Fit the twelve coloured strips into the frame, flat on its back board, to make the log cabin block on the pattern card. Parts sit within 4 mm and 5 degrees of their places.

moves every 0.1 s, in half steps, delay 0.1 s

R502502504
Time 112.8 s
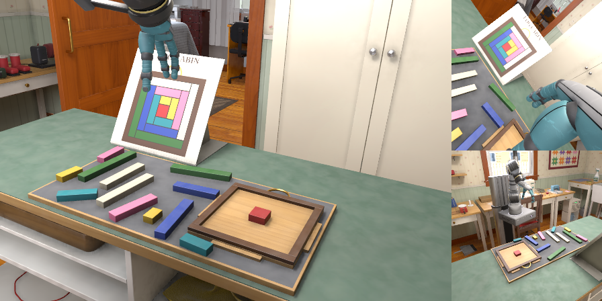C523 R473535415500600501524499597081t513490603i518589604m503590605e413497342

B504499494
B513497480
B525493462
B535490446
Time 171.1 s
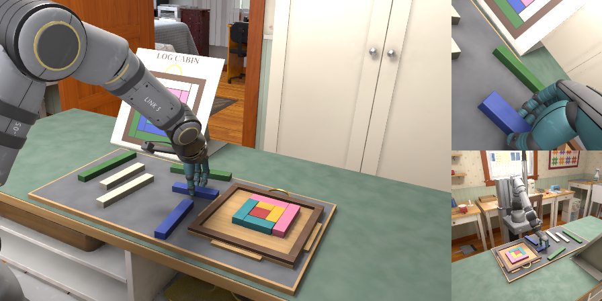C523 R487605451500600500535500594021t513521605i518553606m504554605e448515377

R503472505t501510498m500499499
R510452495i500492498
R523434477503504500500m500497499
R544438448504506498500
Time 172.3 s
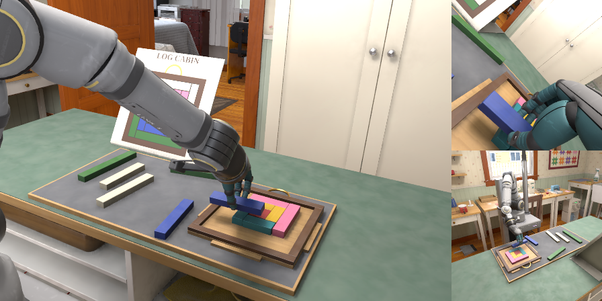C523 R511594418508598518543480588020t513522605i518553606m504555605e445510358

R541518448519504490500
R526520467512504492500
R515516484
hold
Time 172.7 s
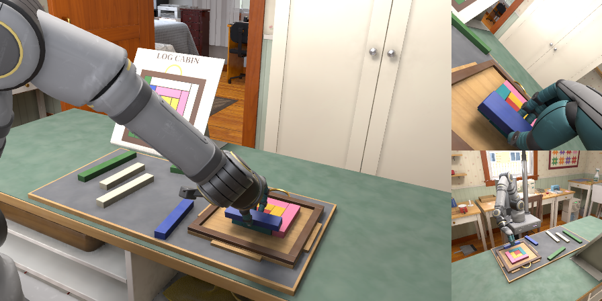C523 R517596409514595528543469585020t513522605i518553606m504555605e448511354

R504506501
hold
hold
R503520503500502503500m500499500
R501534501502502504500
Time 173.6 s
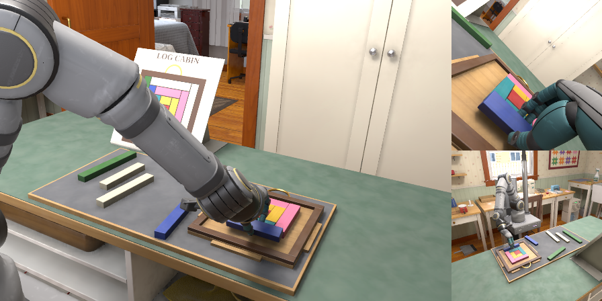C523 R517601409513595529545468583020t513522605i518553606m504555605e452513353

hold
hold
hold
R501506501t501507499i499494499
Rt500502500i500498500m500499500
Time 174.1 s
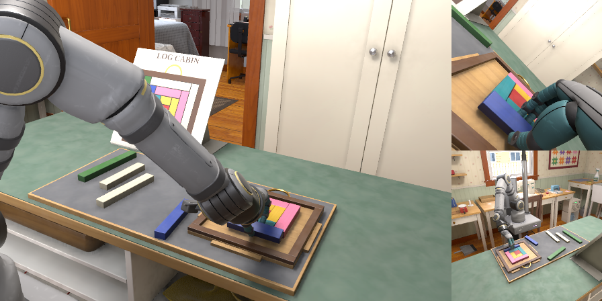C523 R518602410514595529546468583020t513522605i518553606m504555605e454514352

Rt500499500i500501500m500501500
Rt500499500i500501500m500502500
Rt500498500i500502500m500503500
R503502503499498501500t500498500i500503500m500503500
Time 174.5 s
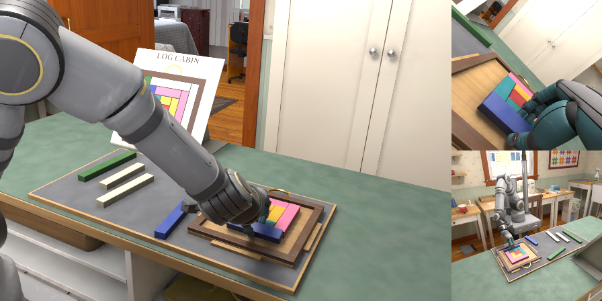C523 R518602409514595529546468583022t512520605i518554606m504556605e453514352

R503488503499496501500t500495499i500508499m500506500
R502472504496490502500t500491499i500516498m500510500
R489458509492470503500t500493500i500512499
R474458514483448504500i500507500m500505500
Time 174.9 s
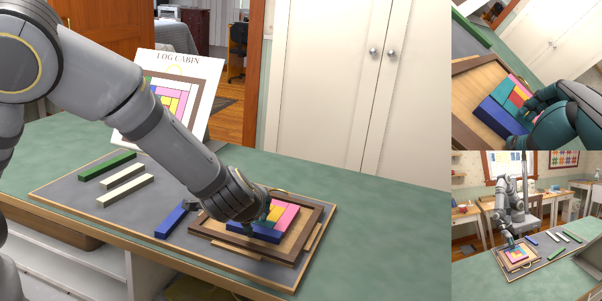C523 R518600410513595529544469584033t512516605i518561606m504562605e453513352

R456470520476432506500i499501500
R443482522475424504500i499499500
R438494525475422502500
R435498525477420501500i500499500
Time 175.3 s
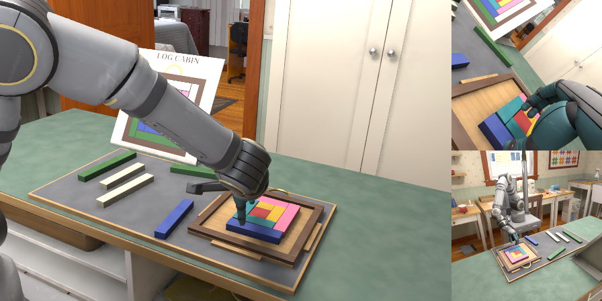C523 R511594412503598521516478596044t512511605i518568605m504567605e451512354

R434502527480418498500
R434502527481418497500
R431504527486418495500
R431502527487418494500
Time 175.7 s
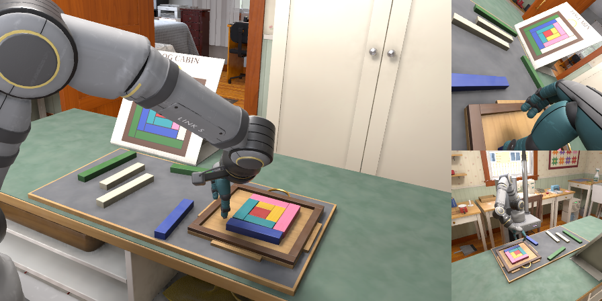C523 R500594415497599510473490596044t512511605i518567605m504567605e454514358

R431504527490418494500
R432504528493418493500
R434512527496418496500
R438520525497420497500
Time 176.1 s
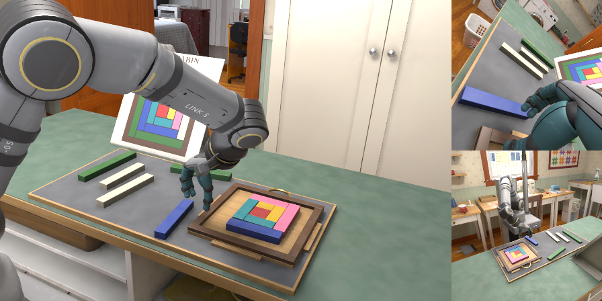C523 R489594419499600502433497574043t512511605i518567605m504567605e456516362

R453530520497430497500
R470534516499444499500
R486526509499464499500
hold
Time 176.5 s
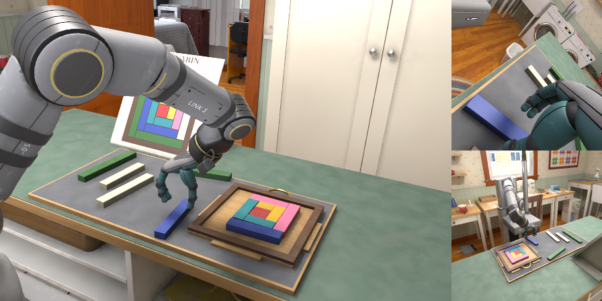C523 R480597422500600500409500542043t512511605i518567605m504567605e459519366

R502506504
hold
hold
R504520504t500505500i500495500m500495500
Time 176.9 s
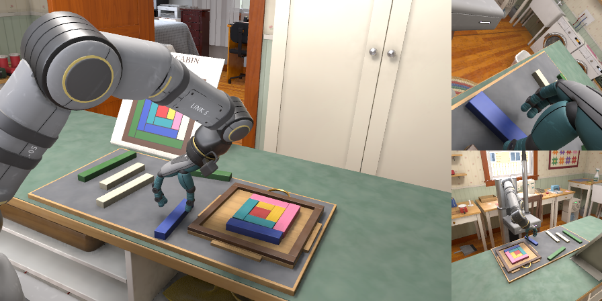C523 R479599422500600500406500534043t512511605i518567605m504567605e460520368

R503538503
R502544504t500505499i500495500m500495500
R503534505500498500500t500505499i500495500m500495500
R504520504t500505500i500495500m500495500
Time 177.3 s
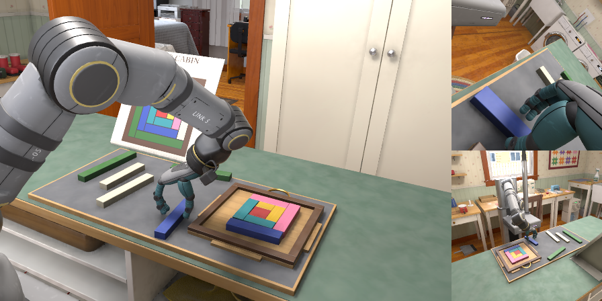C523 R479604422500600500406500535034t512516605i518562605m504562605e462521368

R504510504t500504500i500495500m500495500
Rt500504500i500495500m500495500
Rt500504500i500495500m500495500
Rt500504500i500495500m499495500
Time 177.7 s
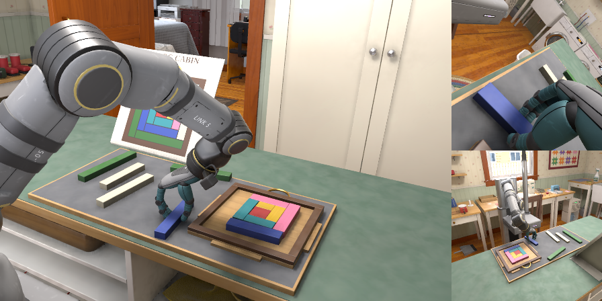C523 R479605422500600500406500534023t513521604i518556605m504556605e463522369

Rt500499500i500495500m499499500
Rt500504499i500498499m500499499
R504498504t501508498i500497499m500498499
R504482504
R509460505500502500500t501509498i500496499m500497499
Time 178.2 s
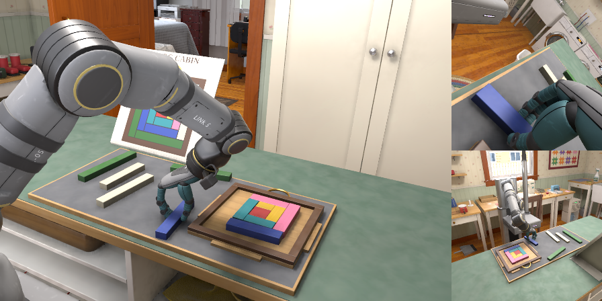C523 R479605422500600500406500534021t513521605i518554605m503554605e463522369

R532440512500504497500t500507499i500495499
R561434522498508493500
R597448532493512483500
R620472540489514474500
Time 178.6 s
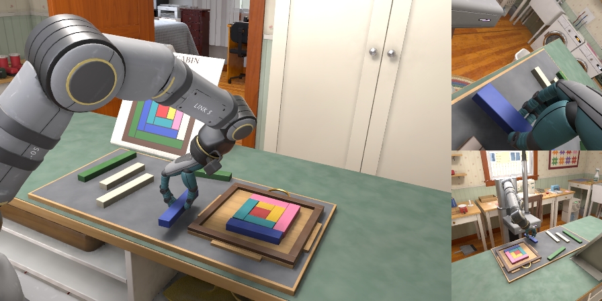C523 R482597423502600500407502536020t513522605i518554606m503554605e461521368

R621494541485514468500
R610506539485512465500
R584516532485510468500
R561520525488508471500
